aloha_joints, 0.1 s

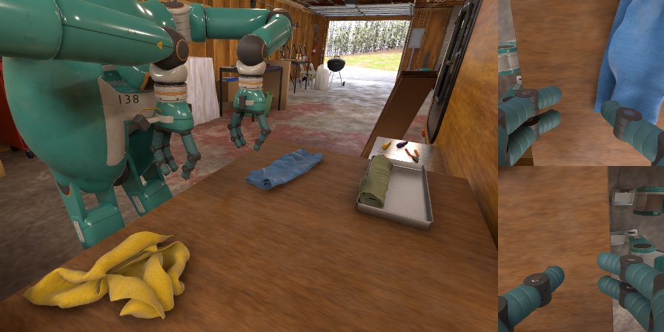R joints 85 46 -79 125 82 -83 -83, 318 -72 893, -1 0 -100, -100 1 1, 28, tips 0 -23 146, 12 22 147, -12 22 147. L joints 85 63 -83 126 -96 76 81, 351 162 893, 0 0 -100, 100 -1 0, 34, tips 0 26 146, 12 -25 147, -12 -25 147. Torso joints 481. Base. Camera 713 -433 1138, -47 78 -41, 85 53 3
[1.485, 1.098, -1.453, 2.194, -1.683, 1.332, 1.410, 0.27, 0.000, 0.026, 0.146, 0.012, -0.025, 0.147, -0.012, -0.025, 0.147, 1.488, 0.808, -1.386, 2.175, 1.430, -1.441, -1.454, 0.22, 0.000, -0.023, 0.146, 0.012, 0.022, 0.147, -0.012, 0.022, 0.147, 0.481, 0.000, 0.000, 0.000]

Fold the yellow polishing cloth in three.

[1.484, 1.101, -1.453, 2.194, -1.683, 1.330, 1.407, 0.27, 0.000, 0.026, 0.146, 0.012, -0.026, 0.147, -0.012, -0.025, 0.147, 1.489, 0.805, -1.387, 2.172, 1.430, -1.443, -1.453, 0.22, 0.000, -0.023, 0.146, 0.012, 0.022, 0.147, -0.012, 0.022, 0.147, 0.481, -0.006, -0.021, 0.000]
